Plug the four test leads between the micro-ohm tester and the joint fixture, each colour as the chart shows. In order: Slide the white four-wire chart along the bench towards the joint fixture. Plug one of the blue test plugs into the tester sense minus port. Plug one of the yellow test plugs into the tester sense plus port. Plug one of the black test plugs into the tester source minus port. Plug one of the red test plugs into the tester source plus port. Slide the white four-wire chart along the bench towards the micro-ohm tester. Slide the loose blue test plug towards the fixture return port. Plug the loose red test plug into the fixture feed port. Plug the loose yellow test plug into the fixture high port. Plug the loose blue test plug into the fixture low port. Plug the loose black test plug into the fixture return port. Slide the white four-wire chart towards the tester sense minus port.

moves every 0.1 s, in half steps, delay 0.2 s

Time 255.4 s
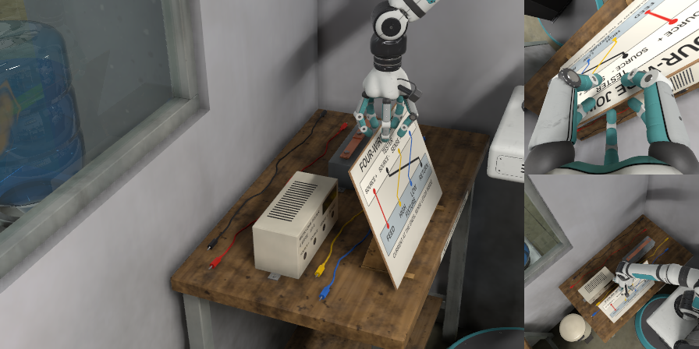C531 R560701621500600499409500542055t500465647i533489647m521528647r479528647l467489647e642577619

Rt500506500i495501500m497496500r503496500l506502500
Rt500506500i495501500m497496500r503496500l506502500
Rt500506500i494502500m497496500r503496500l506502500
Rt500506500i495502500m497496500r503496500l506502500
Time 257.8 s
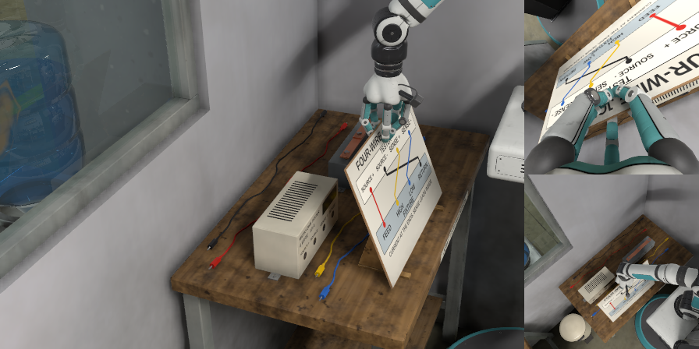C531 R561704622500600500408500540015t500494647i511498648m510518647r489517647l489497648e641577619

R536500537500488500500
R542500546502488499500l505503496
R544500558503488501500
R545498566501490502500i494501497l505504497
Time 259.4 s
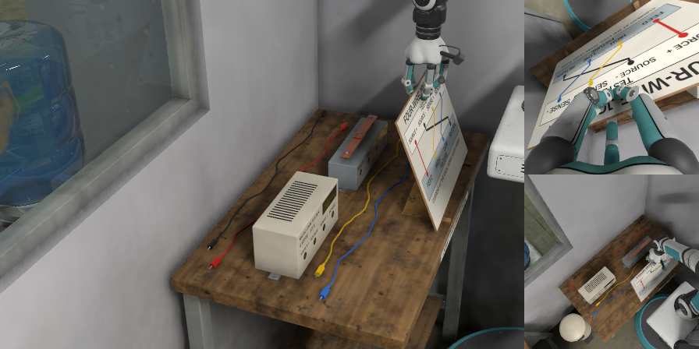C531 R593704676500600499404500528015t500494645i511499647m510519647r489516646l489496647e650577622

R514500531
R511500522503498501500
R506498510l502505498
R503498503i496502498
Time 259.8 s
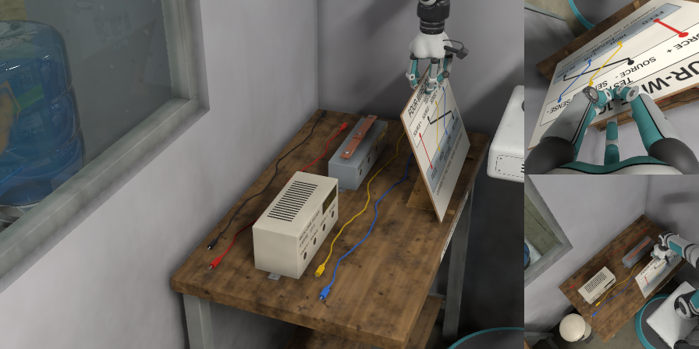C531 R596704682500600499404500528015t500494645i511499647m510519647r489516646l488496647e649577624

Rl501505498
hold
R503500501500500500500
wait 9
Ri497502498
hold
hold
Rt500501499
hold
hold
hold
Rt500502499
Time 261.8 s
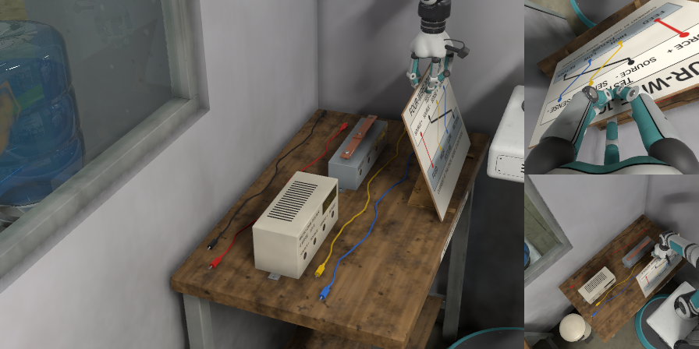C531 R597704683500600500404500527016t500494645i511499647m510519647r489516646l488497647e649577624

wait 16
Rt500500499i499502498m499494498r502496498l500504499
Rt500491501i508499500m502498499r499500499l491502501
Rt500480501i518496501m506503500r495505500l481498502
Rt500477501i520494501m507505500r494507500l478497502
Ri515495501m507504500r494507500l482496501
Ri507496500m505503499r497504500l490496499
Rt500498500i501498500m501501500l498498499
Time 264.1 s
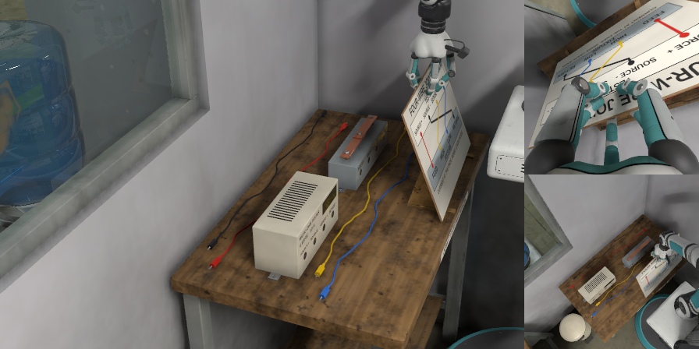C531 R597704683500600500404500527037t500473646i527495647m515522647r485521646l472494648e649577624

Rl502499499
Rt500501501i498499500l504500500
Rl504500500
Ri498499499
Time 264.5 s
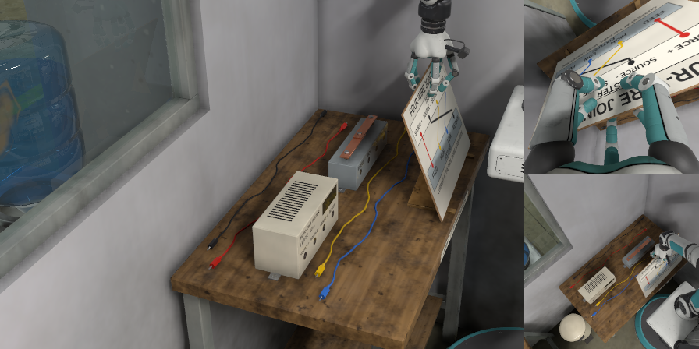C531 R597704683500600500404500527044t500469646i531493647m517524647r483524646l467491647e649577624

Rl502500500
hold
Rl501500500
Rt500501500
Rl501500500
R500498500i499499500
hold
R500496500
R503494501
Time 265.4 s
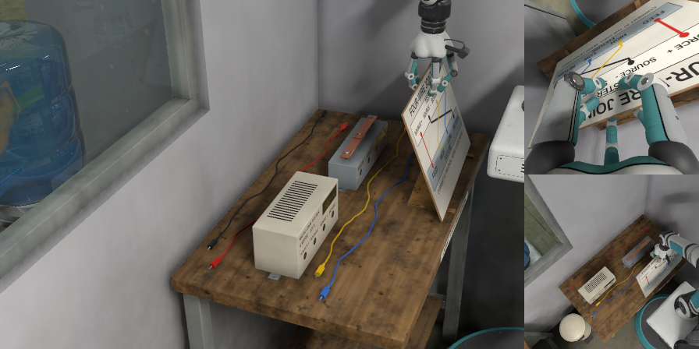C531 R596704683500600500404500527042t500471646i528491646m517524647r483524646l472492647e649577624

R503490501
R503486501
R500478500
R502470499
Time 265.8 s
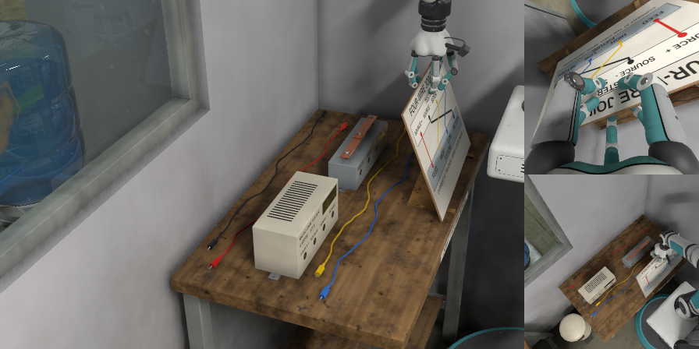C531 R597702683500600500404500527043t500471646i528491646m517524647r483524646l472492647e650577623

R502466499503500501500
R504472499508496503500
R500478494512492504500m500499499
R494480490515488505500m500498499
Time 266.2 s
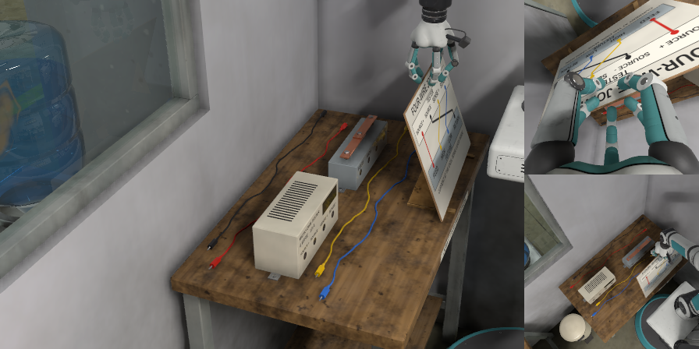C531 R596696683499600502404498527043t500471646i528491646m517524647r483524646l472492647e653577620

R483482485517482506500m500499500
R470486479519476505500
R460490475519472505500
R453494473517470506500
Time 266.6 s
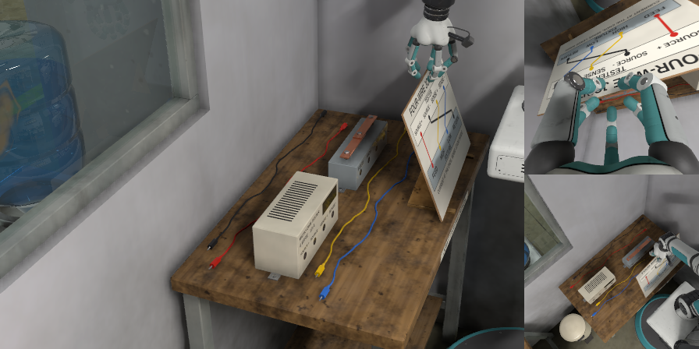C531 R594692681494599514401492515042t500471646i528491646m517523646r483524646l472492647e660577613

R446498472516470507500
R443500471516470507500
R441502469516468507500
R439502466514466508500
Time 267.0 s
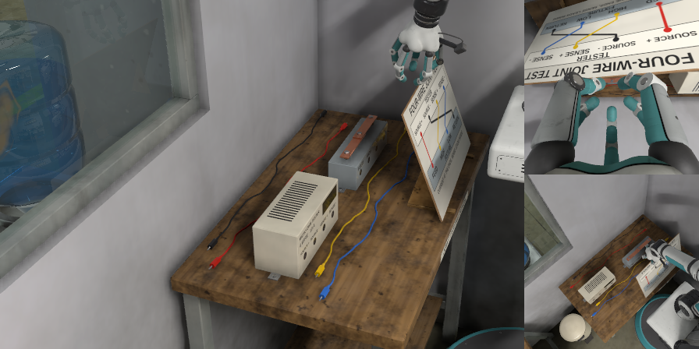C531 R582691675486596525401488491042t500471646i528491646m517523647r483524646l472492647e663577612

R439502464514466508500
R438504462513468510500
R438508458511468511500
R442510452510466509500
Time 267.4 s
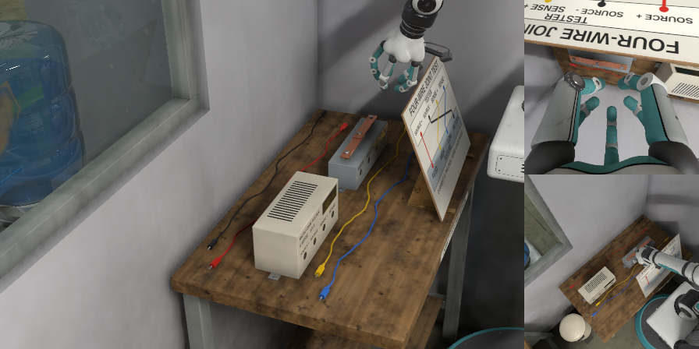C531 R566692666473591531408486463042t500471646i527491646m517523647r483524646l472492647e661577616

R445512448509466507500
R450518442507464508500
R453520439506464509500
R457522435503464507500
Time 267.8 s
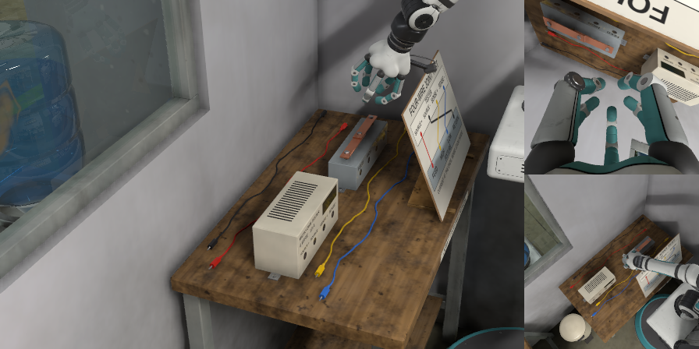C531 R554694656462587530420485442042t500471646i527491646m517523647r483524646l472492647e657577618

R458526431501466508500
R454530426498466507500
R452532420494468507500
R451532418490472508500
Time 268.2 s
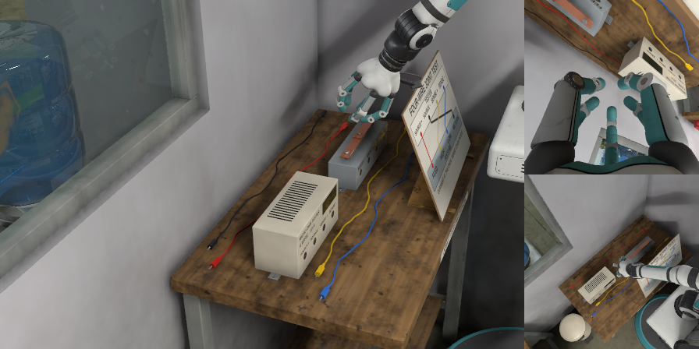C531 R544700641451584521439483423042t500471646i527491646m517523647r483524646l472492647e650577619

R456530425488476509500
R463524437488482507500
R470520445488484507500
R470522445488486507500
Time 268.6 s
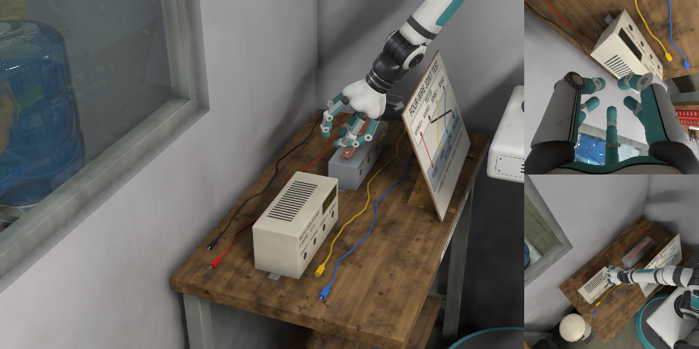C531 R532706623444583505456475413042t500471646i527491646m517523647r483524646l472492647e637578619

R466530434488482507500
R463538422488478507500
R468546418487474505500
R479552418486472503500
